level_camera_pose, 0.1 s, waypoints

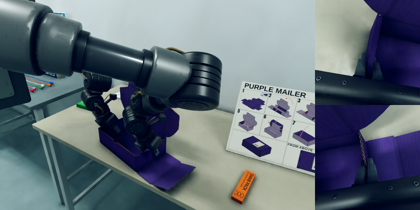R 2 526 641, 32 89 34, 73 0 -68, 3. L -176 535 803, 33 89 33, 71 0 -71, 10. Base. Camera 567, 1 45 89, 100 -2 0
R500631410532589534573500432003 L456634451533589533571500429010 B500500500

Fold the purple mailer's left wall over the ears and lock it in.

R500633411531589533574500432004 L456639452533588533571500429008
